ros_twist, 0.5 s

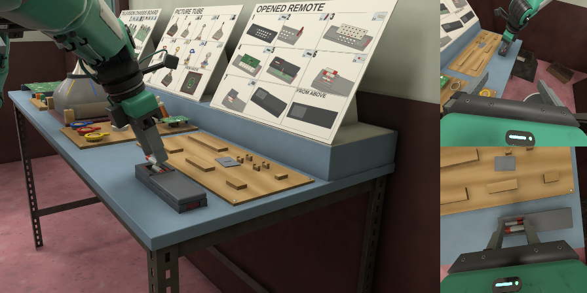R 590 -197 59, 35 4 -94, 16 -99 1, 44. L 412 82 243, 29 -76 -58, -94 -33 -4, 110. Camera 397 -886 292, 41 86 -30, 90 -43 0

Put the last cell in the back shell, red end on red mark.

right_twist: {linear: {x: -0.002, y: 0.001, z: -0.003}, angular: {x: 0.00, y: 0.00, z: -0.02}}
right_gripper: {position: 0.041}
left_twist: {linear: {x: 0.000, y: 0.000, z: 0.000}, angular: {x: 0.00, y: 0.00, z: 0.00}}
left_gripper: {position: 0.110}
